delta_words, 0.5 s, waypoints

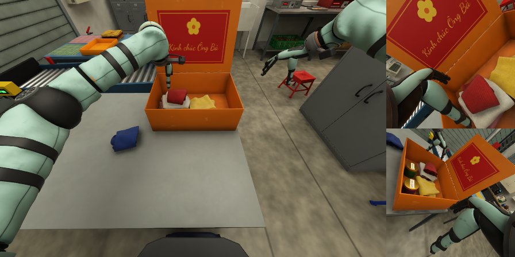R 307 251 454, 0 100 0, -67 0 74, 81, tips 13 -8 104, 18 86 105, 3 87 106. L -102 296 521, -1 100 4, 3 4 -100, 81, tips 12 11 103, 17 -89 104, 3 -89 106. Base. Head 0 36. Camera 472, 0 77 64, 100 0 0

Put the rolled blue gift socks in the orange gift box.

R right 0 tipaway 0t500500500i500500500 L left 73 up 31 near 82 ccw 4t500500500i500500500m500500500 B500500500
